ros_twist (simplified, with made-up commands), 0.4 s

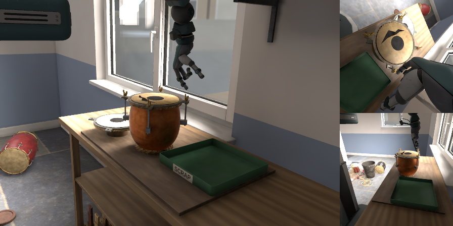R 615 118 1081, 28 -54 -79, -1 82 -57, 57, tips 15 -4 124, 15 92 125, 6 43 74. Camera -34 -671 1274, 55 78 -30, 82 -57 4

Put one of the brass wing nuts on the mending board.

twist: {linear: {x: 0.011, y: 0.048, z: -0.034}, angular: {x: 0.71, y: -0.30, z: -1.66}}
gripper: {position: 0.031}
thumb: {thumb_x: 0.003, thumb_y: 0.039, thumb_z: -0.042}
index: {index_x: 0.003, index_y: -0.034, index_z: -0.034}
middle: {middle_x: 0.000, middle_y: 0.000, middle_z: 0.000}
